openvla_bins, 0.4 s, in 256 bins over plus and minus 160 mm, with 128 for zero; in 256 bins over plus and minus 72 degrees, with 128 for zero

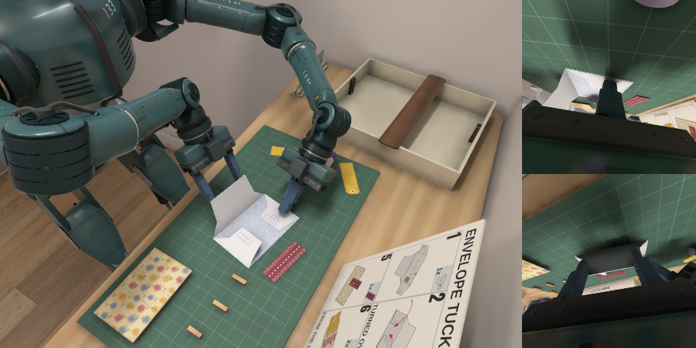R -75 30 782, 37 83 42, 67 -55 50, 68. L 52 71 802, -44 87 24, 74 50 -45, 0. Base. Camera 665, 0 -67 -74

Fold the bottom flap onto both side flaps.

157 148 112 128 128 128 158 128 128 128 128 128 128 0 128 128 128
